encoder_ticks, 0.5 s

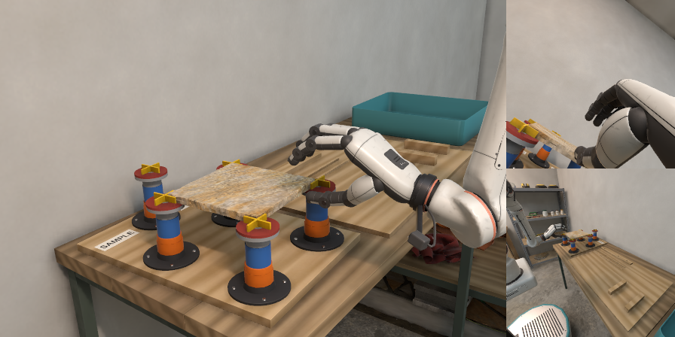R joints -51 35 131 93 -117 27, 587 284 1025, 91 -9 -40, 40 -3 92, 55, tips 21 28 177, 30 104 178, 5 105 178, -18 105 172, -39 108 155. Torso joints 541. Base. Camera 240 1080 1355, 47 -81 -34, -87 -49 -4
1473,2445,3538,3108,718,2359,55,21,28,177,30,104,178,5,105,178,-18,105,172,-39,108,155,541,0,0,2048

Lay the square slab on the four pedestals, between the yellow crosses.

1435,2266,3593,3082,887,2163,55,21,29,177,30,105,178,6,104,178,-18,104,172,-39,108,155,541,0,0,2048
